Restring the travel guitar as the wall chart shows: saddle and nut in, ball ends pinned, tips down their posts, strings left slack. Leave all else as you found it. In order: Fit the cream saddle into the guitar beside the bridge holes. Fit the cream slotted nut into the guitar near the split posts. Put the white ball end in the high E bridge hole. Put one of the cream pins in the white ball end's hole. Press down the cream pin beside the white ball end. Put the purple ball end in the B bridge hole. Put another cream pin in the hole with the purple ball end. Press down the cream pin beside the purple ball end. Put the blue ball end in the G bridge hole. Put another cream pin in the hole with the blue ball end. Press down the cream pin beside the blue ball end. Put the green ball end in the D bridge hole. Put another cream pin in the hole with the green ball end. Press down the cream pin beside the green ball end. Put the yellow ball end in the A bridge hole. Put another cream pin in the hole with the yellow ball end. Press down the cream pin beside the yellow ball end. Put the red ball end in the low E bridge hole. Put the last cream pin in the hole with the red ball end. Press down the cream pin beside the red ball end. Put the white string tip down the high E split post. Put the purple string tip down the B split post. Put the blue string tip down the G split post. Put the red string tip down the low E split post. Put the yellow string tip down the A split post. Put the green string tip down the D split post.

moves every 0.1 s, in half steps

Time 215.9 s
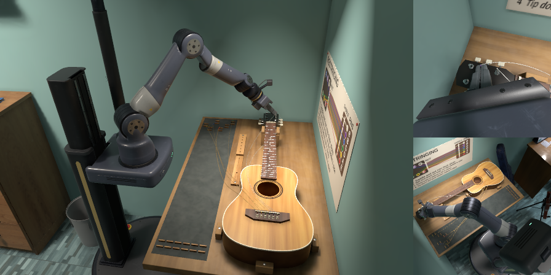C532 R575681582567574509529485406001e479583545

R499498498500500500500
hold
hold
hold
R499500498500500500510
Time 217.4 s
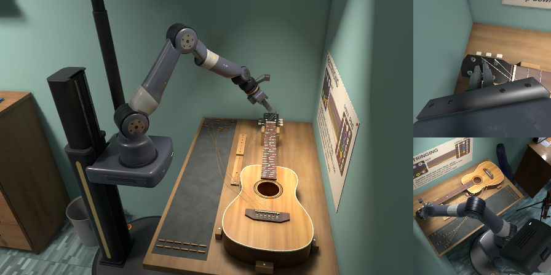C532 R568675581559580508524492403008e474577543

R453502506518524537500
R448510507521526540500
R450512506522526542500
R450512506522528542500
R450512508522528542500
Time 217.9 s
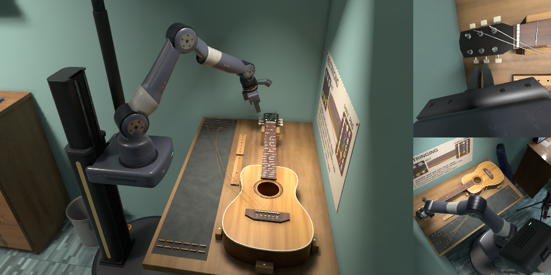C532 R554678584528595514497516401008e474577542

R450512508522528542500
R451512504522528542500
R451512504522530539500
R450512506522532539500
R450512506522532539500
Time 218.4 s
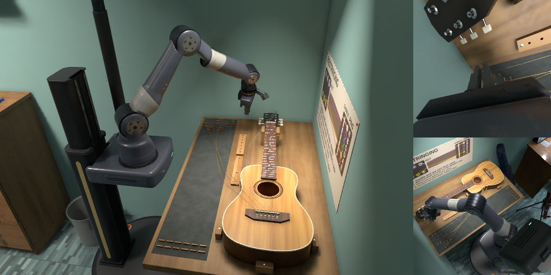C532 R541682586498595531461528412008e477578539

R453512506522532536500
R451512504524534535500
R451512504524534535500
R451512504524536532500
R451512504523538530500
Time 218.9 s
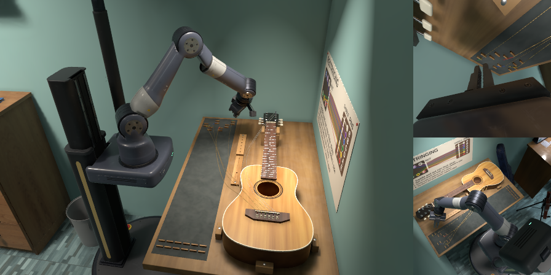C532 R529685588484584552429527435008e479579535

R451512504522540529500
R451514504522542526500
R450514506522544523500
R449514504521546522500
R451514504518546519500
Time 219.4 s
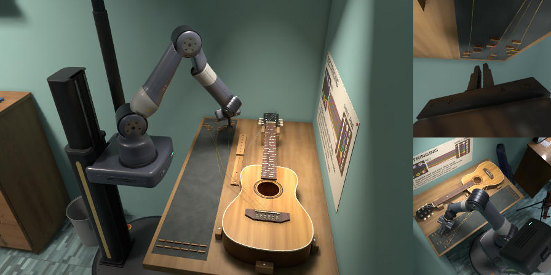C532 R514690590494566575403515479008e478577532

R453514503514546517500
R450516503513548515500
R449516504513552512500
R451514504511552509500
R454514502506550508500
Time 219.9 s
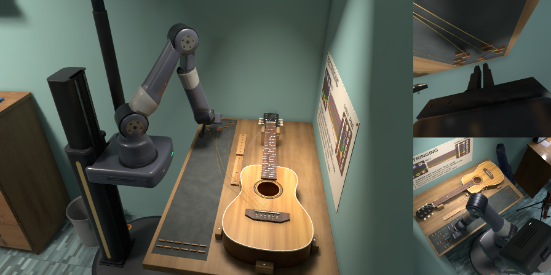C532 R501694591523558578404503527008e475576538

R459514501502546506500
R470512499501536504500
R482508497501524502500
R492502496
hold
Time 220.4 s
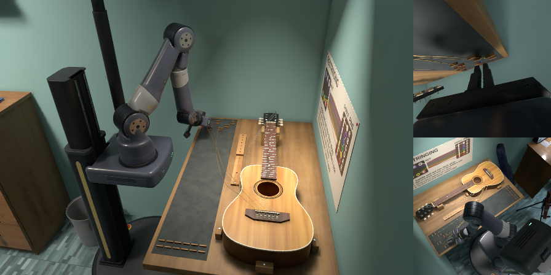C532 R495697591540558571412500548008e471578549

hold
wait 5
R505500506
R510502515
R513506525498500501500
R517508530
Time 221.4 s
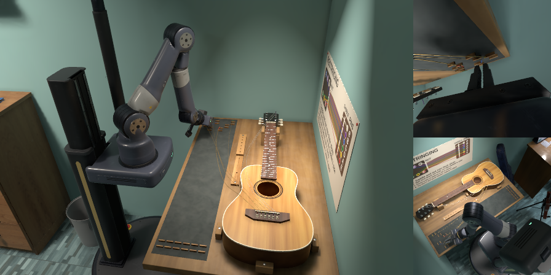C532 R497697594539558571412500548008e470579550

R519508531
R516510528500498500500
R511512519
R506512508
R501510502
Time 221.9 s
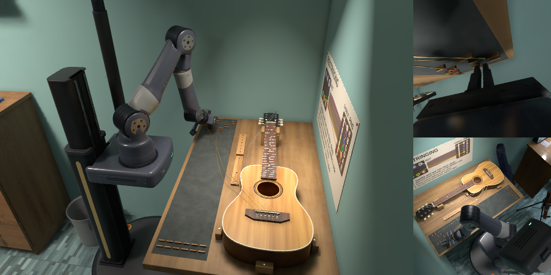C532 R501700601538559571412500547008e472582554

R500508500
hold
hold
R499500498500500500493
hold
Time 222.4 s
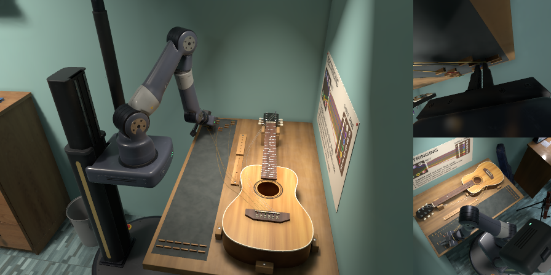C532 R501702602539558571412500547002e473583555

hold
hold
hold
hold
R497494497
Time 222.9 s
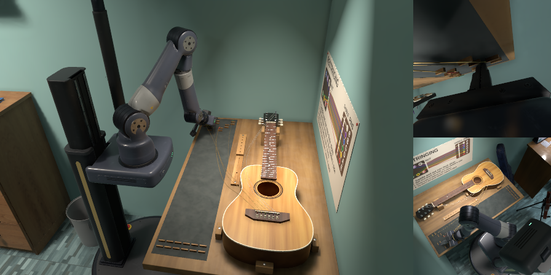C532 R501702602539558571412500547001e473583555

R499488496
R502478493500496497500
R508470491500488494500
R522472489498476488500
R535480489497464481500
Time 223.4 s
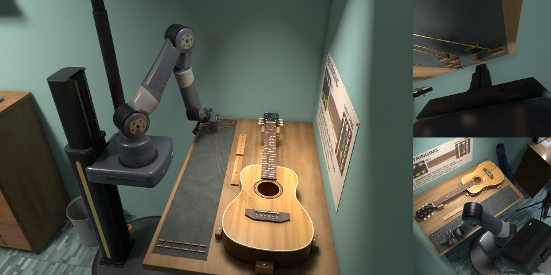C532 R503696600534557575408505539001e472579549

R542486488496458477500
R547486487494454474500
R546486490492454472500
R546486490492454472500
R546486490491456471500
